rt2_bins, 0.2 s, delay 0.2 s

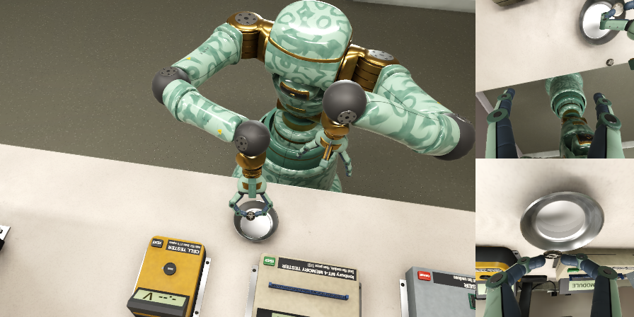R 510 43 850, 45 22 -86, -42 91 1, 14, tips 0 -15 85, 0 11 86. L 395 140 949, 0 0 -100, 0 -100 0, 83, tips 0 50 96, 0 -49 97. Camera 845 166 1576, -51 -24 -82, -42 91 0

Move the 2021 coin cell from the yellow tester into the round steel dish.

0 128 128 128 128 128 128 255 128 128 128 128 128 128 128 128 128 128 128 128 0 128 128 128 128 128 128
